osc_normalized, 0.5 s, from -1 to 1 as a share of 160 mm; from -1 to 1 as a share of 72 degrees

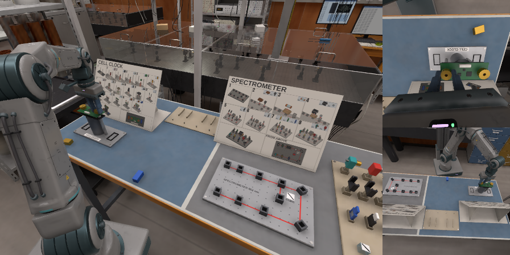R 514 213 154, 0 0 -100, 19 98 0, 26. Base. Camera -78 -333 595, 77 16 -62, 19 -98 -1

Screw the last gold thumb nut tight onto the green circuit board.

[0.000, -0.002, -0.001, 0.000, 0.000, -0.810, 0.71, 0.000, 0.000, 0.000]
